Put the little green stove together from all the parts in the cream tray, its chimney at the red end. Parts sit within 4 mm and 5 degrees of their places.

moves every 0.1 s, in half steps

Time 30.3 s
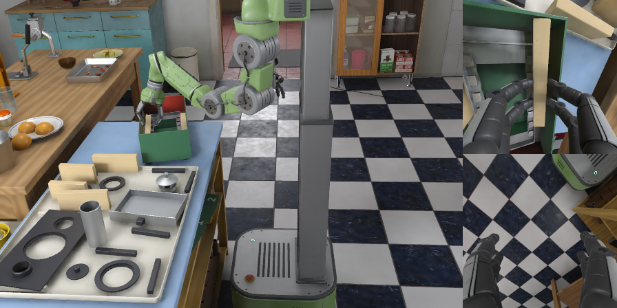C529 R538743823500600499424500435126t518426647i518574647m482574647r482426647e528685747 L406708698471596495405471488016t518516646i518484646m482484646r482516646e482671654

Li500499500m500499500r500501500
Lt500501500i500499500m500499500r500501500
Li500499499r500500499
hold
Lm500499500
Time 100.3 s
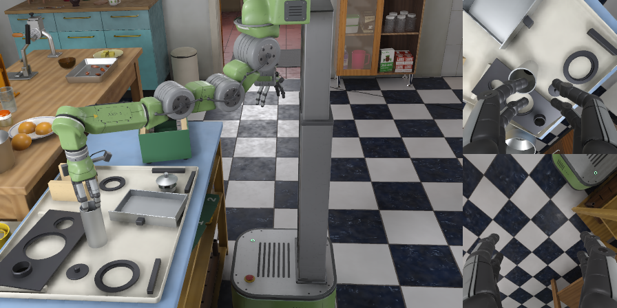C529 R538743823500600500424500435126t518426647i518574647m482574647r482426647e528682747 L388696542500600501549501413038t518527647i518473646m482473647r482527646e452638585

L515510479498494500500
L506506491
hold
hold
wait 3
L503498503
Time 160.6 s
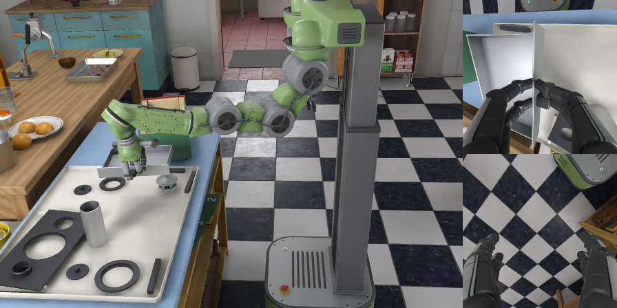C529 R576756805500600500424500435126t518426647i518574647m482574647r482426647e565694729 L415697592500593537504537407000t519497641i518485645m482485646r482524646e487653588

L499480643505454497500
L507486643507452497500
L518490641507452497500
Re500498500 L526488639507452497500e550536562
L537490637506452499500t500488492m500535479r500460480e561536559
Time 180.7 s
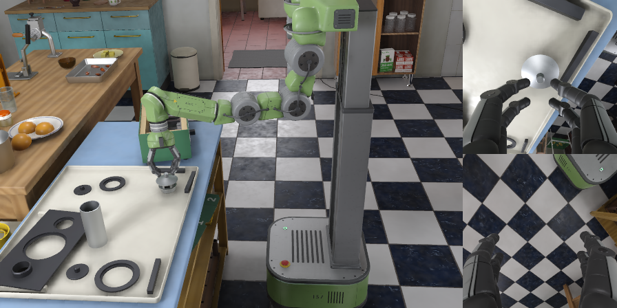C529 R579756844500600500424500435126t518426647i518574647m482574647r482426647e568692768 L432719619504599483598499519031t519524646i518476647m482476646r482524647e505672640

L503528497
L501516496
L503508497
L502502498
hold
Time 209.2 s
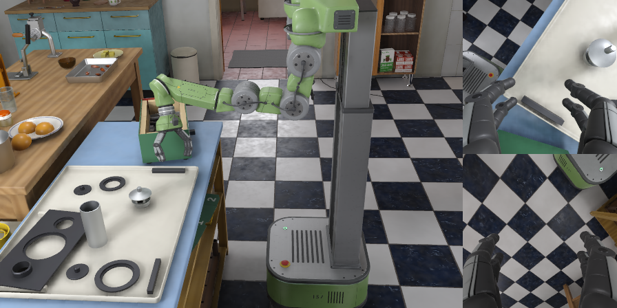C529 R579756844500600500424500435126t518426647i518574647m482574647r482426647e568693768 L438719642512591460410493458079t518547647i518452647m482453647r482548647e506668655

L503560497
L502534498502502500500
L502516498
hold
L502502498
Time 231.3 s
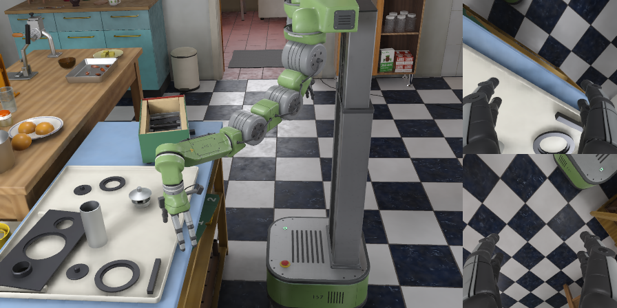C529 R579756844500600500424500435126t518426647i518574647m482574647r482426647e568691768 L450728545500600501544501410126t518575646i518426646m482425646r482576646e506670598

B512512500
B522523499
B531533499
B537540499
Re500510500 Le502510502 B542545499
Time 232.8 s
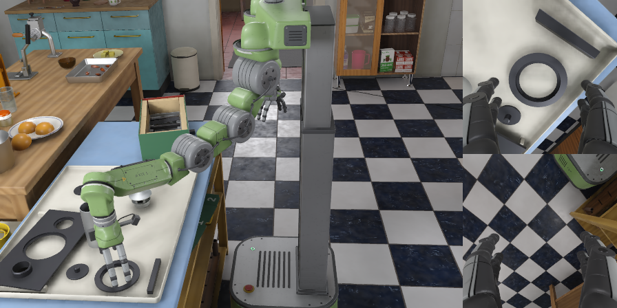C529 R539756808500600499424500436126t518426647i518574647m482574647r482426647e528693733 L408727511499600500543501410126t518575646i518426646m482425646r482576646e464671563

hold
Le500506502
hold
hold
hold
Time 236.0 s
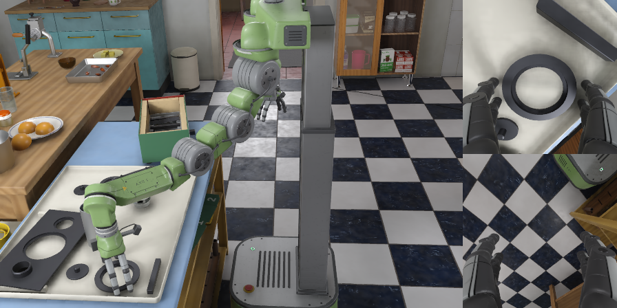C529 R539756808500600500424500436126t518426647i518574647m482574647r482426647e528693732 L408737512500600500543500410126t518575646i518426646m482425646r482576646e464675564

L502508502
L502502500500500500500
hold
Lr500499500
Lt501500500
Lt501497501i500505501m500502501r500495501
Lt500491501i500507501m500508501r500490501
Lt500488501m500511501r500489501
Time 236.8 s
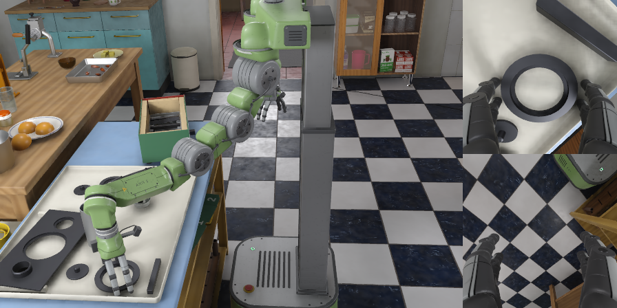C529 R539756808500600500424500436126t518426647i518574647m482574647r482426647e528693732 L408738512500600500543500410126t519572647i518429646m482427646r482572647e464675564

Lt500490500i500505500m500511500r500495500
L502500502t500498500i500505500m500504500r500496500
Lt500500501i500506502m500506502r500494502
Lt500490503i500519504m500518504r500479503
Lt500480504i500531504m500532504r500466503
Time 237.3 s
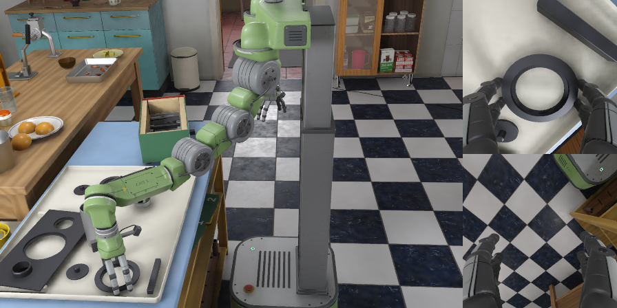C529 R539756808500600500424500436126t518426647i518574647m482574647r482426647e528693732 L408738512500600500543500410117t519567647i518433647m482434647r482567647e464675564

Lt500477503i500535503m500536503r500462502
hold
hold
L502488500
L502472500
L496452499
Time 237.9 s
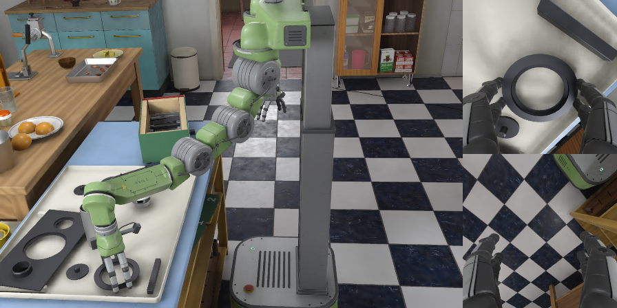C529 R539756808500600500424500435126t518426647i518574647m482574647r482426647e528693732 L408735512500600500543500410114t519565648i518434647m482435647r482566647e464674564

L492448500
L485474503
L483508502
L489536502
L496542499
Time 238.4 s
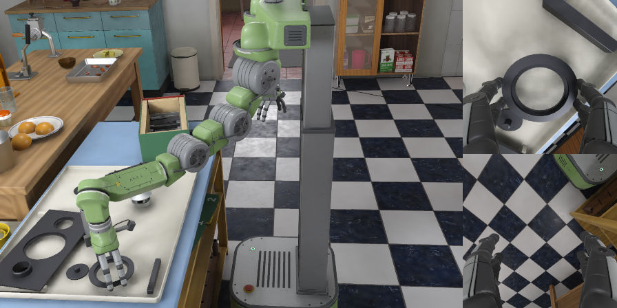C529 R539756808500600500424500436126t518426647i518574647m482574647r482426647e528693732 L404735512501600501543500410114t519565648i518434647m482435647r482566647e461671563

L500532500
L502514500
hold
hold
hold
hold
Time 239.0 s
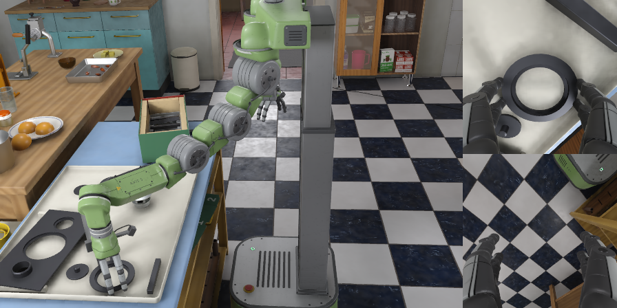C529 R539756808500600500424500436126t518426647i518574647m482574647r482426647e528693732 L404737512500600500543500410116t519566648i518433647m482434647r482566647e461672563

Lt500490502i500517503m500517503r500481503
Lt500501500i500500501m500500501r500500501
Li500499500m500499500r500501500
Lt500502500i500499500m500499500r500502500
Lt500502500i500499500m500499500r500502500
Lt500502500i500498500m500498500r500502500
Lt500508499i500492499m500492499r500507499
Lt500509498i500491498m500491498r500506499
Lt499508497m500491498
L502500500t499504498i500499499m500497499r500501500
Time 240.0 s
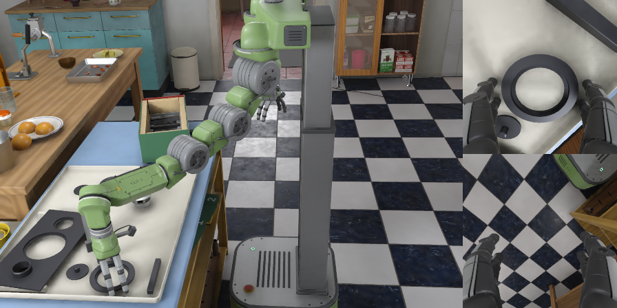C529 R539756808500600500424500436126t518426647i518574647m482574647r482426647e528693732 L404738512500600500543500410126t519577645i518423645m482423645r482575646e461672563

L502498500t499501499i500502500m500500501
L502492500t500498501i500502501m500503501
hold
L502494500
hold
Lt500499500
hold
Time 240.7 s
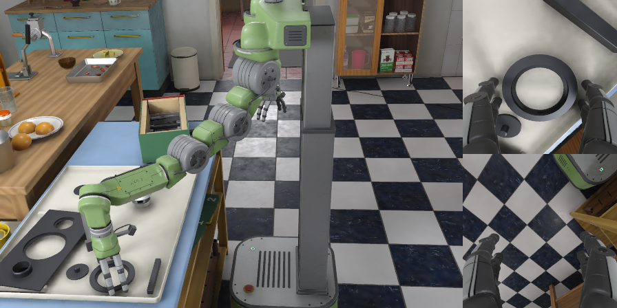C529 R539756808500600500424500436126t518426647i518574647m482574647r482426647e528693732 L404737512500600500543500410126t518575646i518425646m482425646r482575646e461672563

L502490500t500494501i500507501m500505501r500495501
L502478500500498500500t500489501i500512501m500511501r500489501
L512466501500484500500t500487500i500512500m500513500r500488500
L528456502500460500500t500495501i500501501m500502501r500497501
L544460504500436500500t500493502i500511503m500511503r500488503
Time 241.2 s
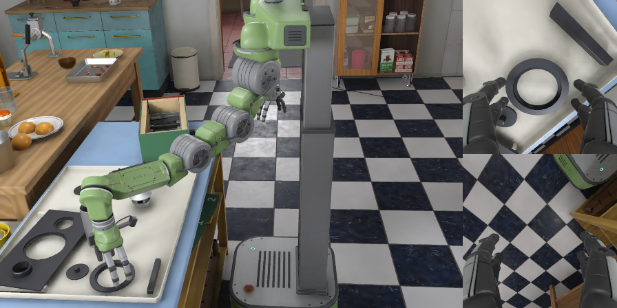C529 R539756808500600500424500436126t518426647i518574647m482574647r482426647e528693732 L408730512500600500559500419112t518563647i518435648m482435647r482565647e463672564

L554468504500418500500t500502500i500503500m500502500r500497500
L560484505500410500500t500501499i500501499m500501499r500498499
L560492505500410500500t500500498i500497497m500497497r500501498e540520515
L552498505502422500500t500497500i500502500m500502500r500497500
L540498505502438500500t500487502i500518502m500518502r500482502
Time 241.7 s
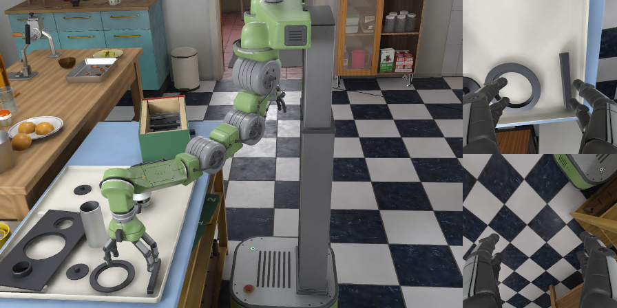C529 R539756808500600500424500436126t518426647i518574647m482574647r482426647e528693732 L421727513499600500598501480104t518561647i518440647m482440647r482559647e473676568

L526498504502460498500t500498500i500501500m500502500r500499500
L514498503500480498500t500502499m500497499r500504499
L508498502500492500500i500491498r500510498
L504500501
hold
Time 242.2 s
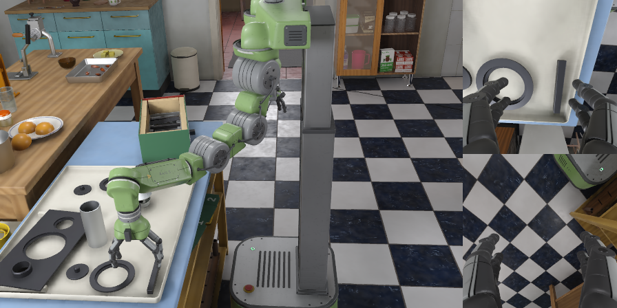C529 R539756808500600500424500436126t518426647i518574647m482574647r482426647e528693732 L424727514499600500600501494104t518560647i518440647m482440647r482560647e476676570

hold
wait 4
L502508500
L502518500500498498500
L502530500
L500536502
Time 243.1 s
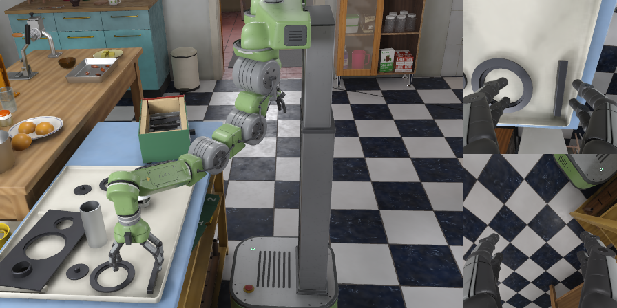C529 R539756808500600500424500436126t518426647i518574647m482574647r482426647e528693732 L424730514500600501600500495105t518561647i518440647m482440647r482560647e475677569

L502536502
L502526500
L502516500
L502508500
L496502501
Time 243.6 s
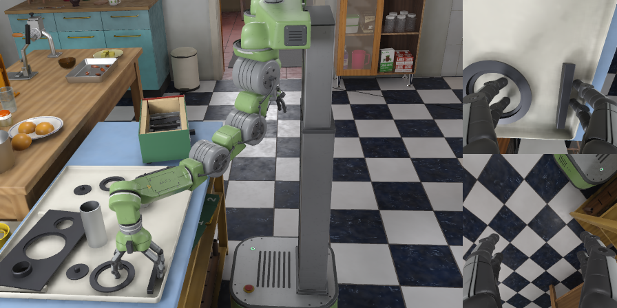C529 R539756808500600500424500436126t518426647i518574647m482574647r482426647e528693732 L424737514500600501600500495105t518561647i518440647m482440647r482560647e476680570

L489498502
L485498501
L485498501
L489498502
L494498501r500499500
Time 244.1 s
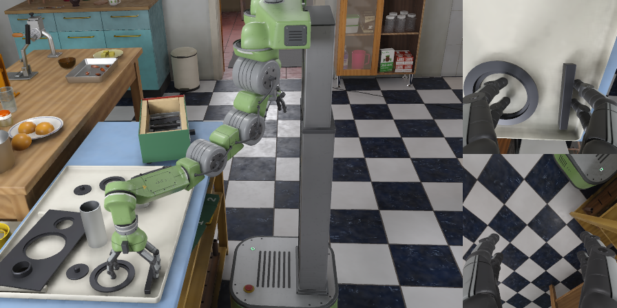C529 R539756808500600500424500435126t518426647i518574647m482574647r482426647e528693732 L420737514501600501600500495105t518561647i518440647m482440647r482561646e474679569

hold
hold
hold
L510498500t500494500i500505500m500505500r500494500
L516498500t500488500i500510500m500510500r500488500
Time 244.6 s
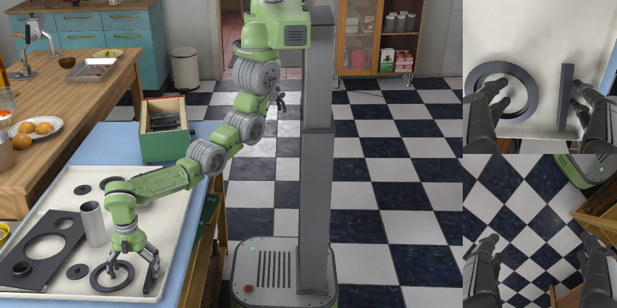C529 R539756808500600500424500436126t518426647i518574647m482574647r482426647e528693732 L421737514500600500600500495100t518558647i518442647m482442647r482558646e474679569

L518498500i500511500m500511500r500487500
L514498501t500492500i500511500m500511500r500487500
L510500500t500496500i500511500m500511500r500487500
L508498500t500496500i500512500m500511500r500499500
L510500500t500495500i500512500m500511500
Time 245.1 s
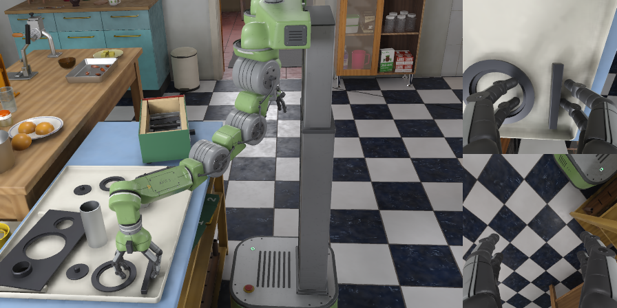C529 R539756808500600500424500436126t518426647i518574647m482574647r482426647e528693732 L424737514500600500600500495072t518546647i518458647m482459647r482544646e476680570

L510500500t500493500i500512500m500512500
L510500500t500492500i500512500m500512500
L510500500t500490500i500512500m500512500
L512500501t500488500i500512500m500513500
L510500500t500488500i500513500m500513500
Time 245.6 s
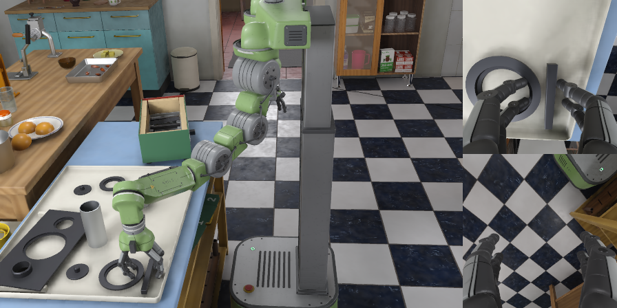C529 R539756808500600500424500436126t518426647i518574647m482574647r482426647e528693732 L426737514500600500600500495043t518532647i518473647m482476647r482547646e477681570

L511500498t500488500i500513500m500513500
L511498498t500498500i500513499m500512499
L510500500t500497499i500505498m500505498r500494500
L510500500t500490496i500512494m500512494r500484499
L510500500t500482494i500520490m500519490r500474497
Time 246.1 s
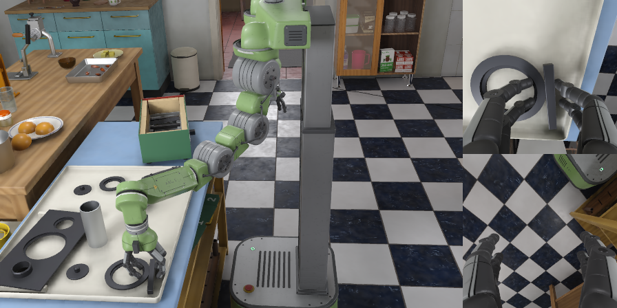C529 R539756808500600500424500436126t518426647i518574647m482574647r482426647e528693732 L428737514500600501600500495032t518529647i518481646m482485646r482538646e479681571

L510498500t500481494i500523489m500522489r500476496
L510498500i500523490r500483497
L511498498
L511498498
L510498500
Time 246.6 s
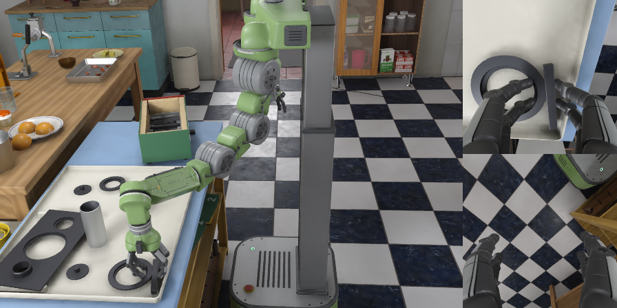C529 R539756808500600500424500436126t518426647i518574647m482574647r482426647e528693732 L430737513500600501600500495031t519528646i518481646m482485646r482534646e480682571

L510498500
L510498500
hold
Li500524489m500523488r500486497
hold
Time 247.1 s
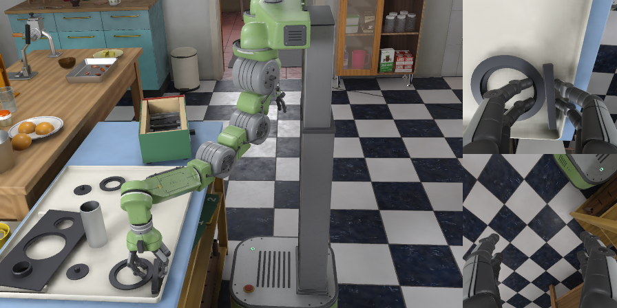C529 R539756808500600500424500436126t518426647i518574647m482574647r482426647e528693732 L431737514500600500600500494031t519528646i518480646m482484646r482533646e481682572

hold
hold
L500500500t500491498i500513496m500512495r500493499
L496500501t500501500i500501500m500501500r500501500
L491500502i500499500m500499500
L487500501t500502500i500498500m500498500r500501500
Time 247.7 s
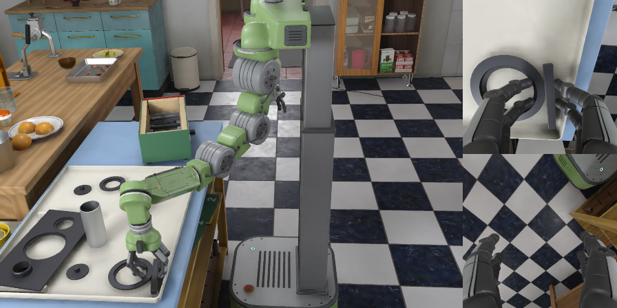C529 R539756808500600500424500435126t518426647i518574647m482574647r482426647e528693732 L430737514500600500600500495033t519529647i518480647m482484646r482534646e480682571

L487500501t500502500i500497500m500497500r500502500
L487498501t500502500i500496500m500496500r500502500
L489498502t500508500i500487500m500487500r500509500
L489498502t500514500i500481500m500477500r500516500
L491498502t500513500i500482500m500478500r500515500
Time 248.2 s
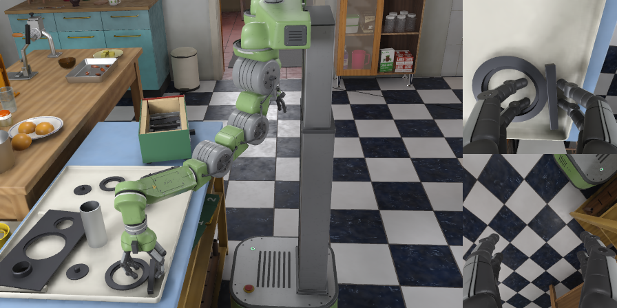C529 R539756808500600500424500435126t518426647i518574647m482574647r482426647e528693732 L427737514501600501600500495052t519538647i518469647m482472647r482542646e478681571

L493498503t500507500m500485500r500507500
L496500501t500501500r500499500
L496500501t500498500r500496500
Lr500495500
Lr500495500
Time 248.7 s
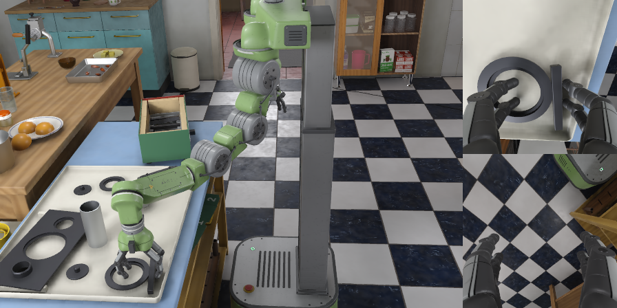C529 R539756808500600500424500436126t518426647i518574647m482574647r482426647e528693732 L425737514500600501600500495069t519543647i518458647m482458647r482547646e477680570

hold
Lr500496500
Lr500496500
hold
Lr500496500
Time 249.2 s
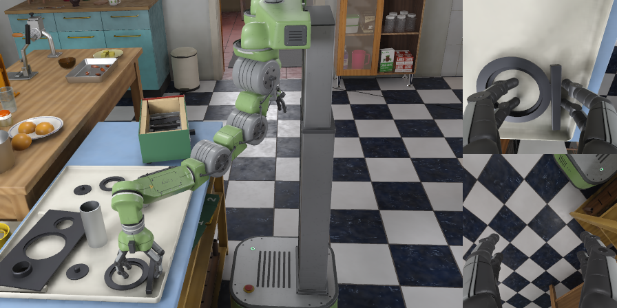C529 R539756808500600500424500436126t518426647i518574647m482574647r482426647e528693732 L425737514500600500600500495069t519543647i518458647m482457647r482544646e477680570

hold
Lr500497501
hold
hold
L502498509r500499500
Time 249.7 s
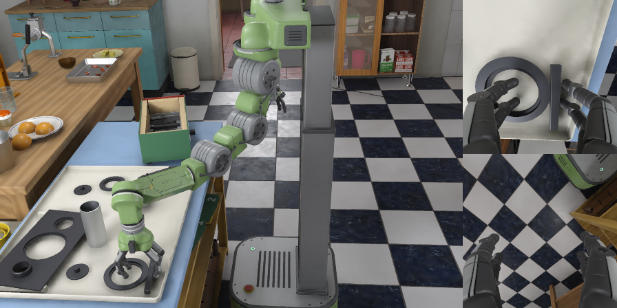C529 R539756808500600500424500436126t518426647i518574647m482574647r482426647e528693732 L425737514500600500600500495069t519543647i518458647m482457647r482542647e477680570

L506498518
L508500528
L507498534r500501500
L505498542r500502500
L505498550500500500500
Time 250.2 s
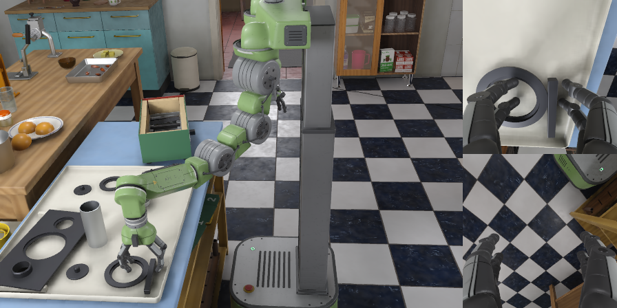C529 R539756808500600500424500436126t518426647i518574647m482574647r482426647e528693732 L426737521500600500600500495069t519543647i518457647m482457647r482542647e480683576

L505500552
L505500552e515516532
L503500550e514516530
L503500550
L503498550
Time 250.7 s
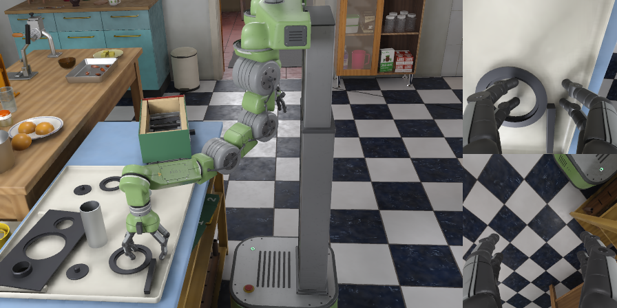C529 R539756808500600500424500436126t518426647i518574647m482574647r482426647e528693732 L427737535500600500600500495069t519543647i518457647m482457647r482543647e484687585

L505500550
L505500550
L505500550
L504500546
L503500542
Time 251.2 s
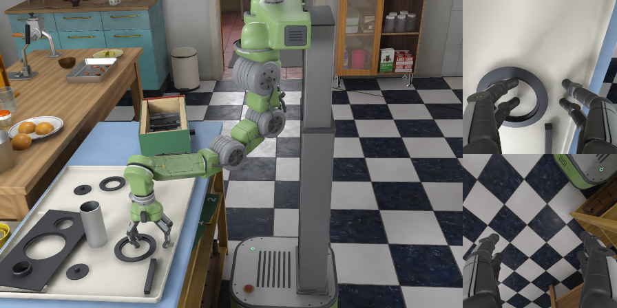C529 R539756808500600500424500436126t518426647i518574647m482574647r482426647e528693732 L428737548500600500600500495069t519543647i518457647m482457647r482543647e489688592

L502500529
L501498515
L499492496
L500486484
L500476482
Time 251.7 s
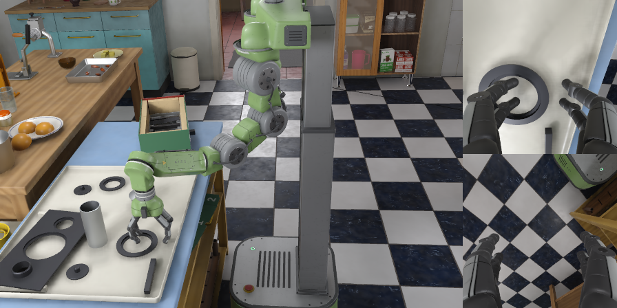C529 R539756808500600500424500436126t518426647i518574647m482574647r482426647e528693732 L428735550500600500600500495069t519543647i518457647m482457647r482543647e489687593

L501468486
L502472492
L501484496
hold
hold
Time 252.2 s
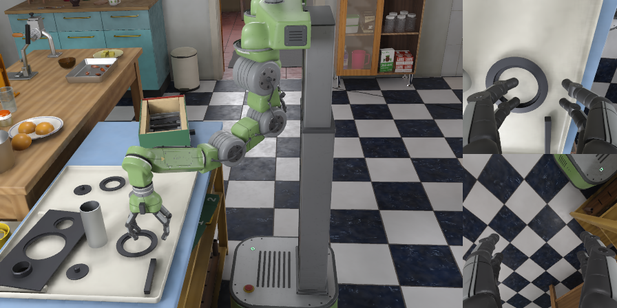C529 R539756808500600500424500436126t518426647i518574647m482574647r482426647e528693732 L427730548500600500600500495069t519543647i518457647m482457647r482543647e488684592

hold
hold
hold
L502500498
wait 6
L502494492t500494500i500506500m500506500r500495500
L500488482t500489500i500511500m500511500r500489500
L501484459500498500500t500488500i500512500m500512500r500488500
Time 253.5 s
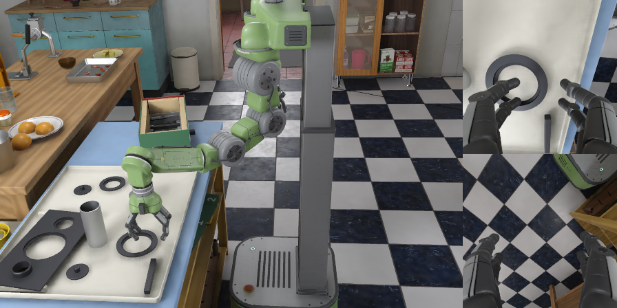C529 R539756808500600500424500436126t518426647i518574647m482574647r482426647e528693732 L428729546500600500600500495060t519538647i518462647m482462647r482539647e487684591

L504486437t500488500i500512500m500512500r500488500
L506490419500496500500r500492500
Re500498500 L510492410t500495499i500508499m500508499r500492498e479494448
L514494409500496502500t500498500i500502500m500502500r500497500
L517494416i500502500m500501500r500498500
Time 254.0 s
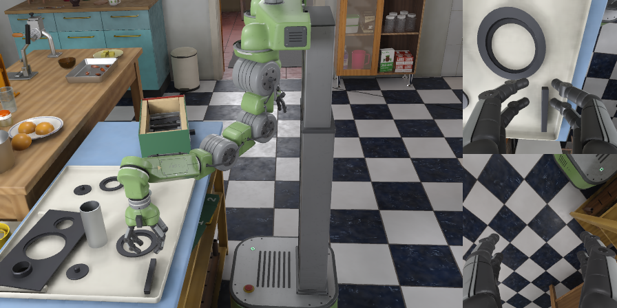C529 R539756808500600500424500435126t518426647i518574647m482574647r482426647e528693732 L429727529501600501600499497035t519526646i518474646m482474646r482526646e482681579

L516496436498498502500t500492498i500510497m500510497r500490497
L514498456t500498500i500502500m500502500r500498500
L509498477t500496499i500506499m500506499r500494499
L505498489t500502502i500497502m500497502r500503502
Lt500501501i500498501m500498501r500502501
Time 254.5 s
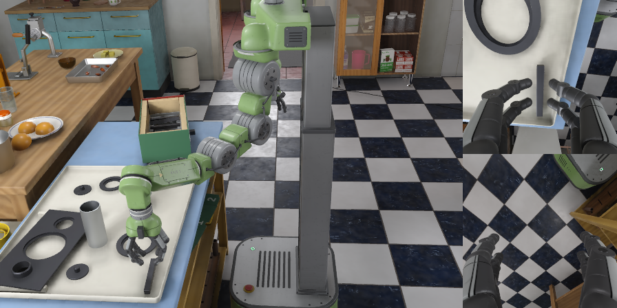C529 R539756808500600500424500436126t518426647i518574647m482574647r482426647e528692732 L432727516500600500600500498025t519521646i518480646m482479646r482520646e481679573

hold
hold
hold
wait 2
Re500490500 L502506502500498500500
L502516502
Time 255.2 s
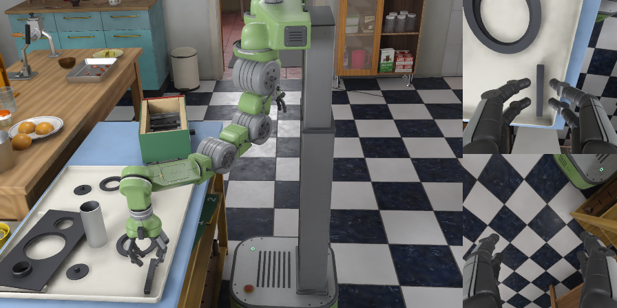C529 R539756808500600500424500436126t518426647i518574647m482574647r482426647e528692732 L432728516500600500600500499029t519523647i518477647m482477646r482523647e481679573

L502530502
L502538500
L500534500
L502526500
L502516502500500500500
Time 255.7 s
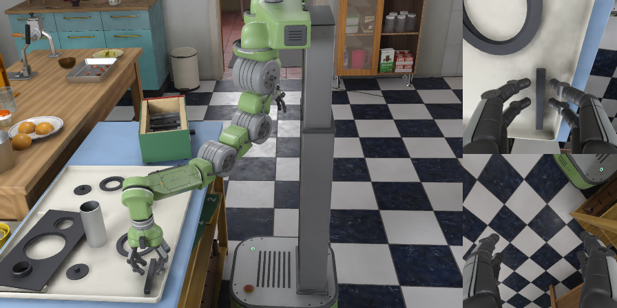C529 R539756808500600500424500436126t518426647i518574647m482574647r482426647e528691732 L432736516500600500600500499029t519523647i518477647m482477646r482523647e482683574

L502508500
hold
L502500500
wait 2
Lt500494500i500506500m500505500r500494500
Lt500488500i500511500m500511500r500489500
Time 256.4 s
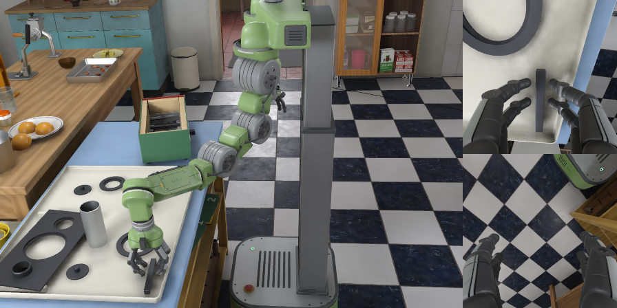C529 R539756808500600500424500436126t518426647i518574647m482574647r482426647e528691732 L432737516500600500600500499024t519520647i518479647m482479647r482521647e482683574

Li500512500m500512500r500488500
Lt500495498i500507498m500507498r500493498
Lt500492495i500513494m500512494r500487494
Lt500486492i500521489m500520490r500480489
Lt500485493i500521489m500520490r500479489
